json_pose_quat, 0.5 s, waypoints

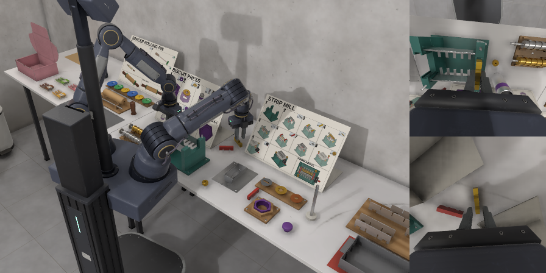R 581 -300 50, 0 0 -100, 79 -61 0, 24. L 360 -46 152, 0 0 -100, 21 98 0, 11. Base. Camera -879 -945 1148, 71 41 -57, 50 -87 0
{"right": {"position": [0.581, -0.300, 0.050], "rotation": [0.001, 0.897, 0.441, 0.001], "gripper": 0.024}, "left": {"position": [0.360, -0.046, 0.152], "rotation": [0.002, 0.107, 0.994, 0.001], "gripper": 0.011}, "base": [0.000, 0.000, 0.000]}

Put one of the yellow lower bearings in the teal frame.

{"left": {"position": [0.360, -0.046, 0.148], "gripper": 0.000}}
